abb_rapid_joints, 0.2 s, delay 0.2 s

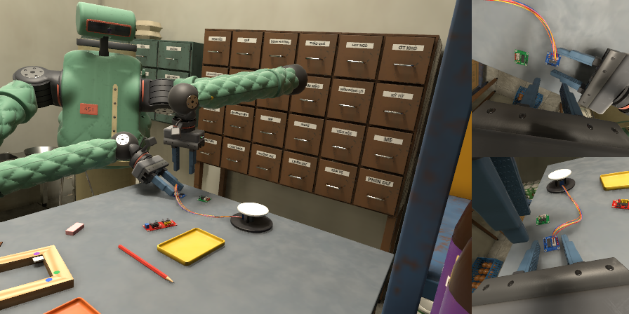R joints 62 19 -78 124 -156 62 49, 602 248 21, 50 72 -49, 82 -57 0, 43. L joints 117 58 -116 127 103 -86 29, 587 274 82, -10 7 -99, -57 -82 0, 40. Torso joints 493. Camera 1562 131 378, -93 29 -25, 27 96 10
T_ROB_R: MoveAbsJ [61.5,19.2,-77.9,124.4,-155.5,62.1,48.9], vmax, fine, tool0;
T_ROB_R: g_MoveTo 43.0;
T_ROB_L: MoveAbsJ [117.4,58.4,-115.6,127.1,102.9,-86.4,29.4], vmax, fine, tool0;
T_ROB_L: g_MoveTo 40.0;
Set_torso [493.4];

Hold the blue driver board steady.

T_ROB_R: MoveAbsJ [60.8,19.2,-78.2,124.0,-156.3,61.5,48.6], vmax, fine, tool0;
T_ROB_L: MoveAbsJ [117.4,58.5,-115.5,127.2,103.0,-86.5,29.4], vmax, fine, tool0;
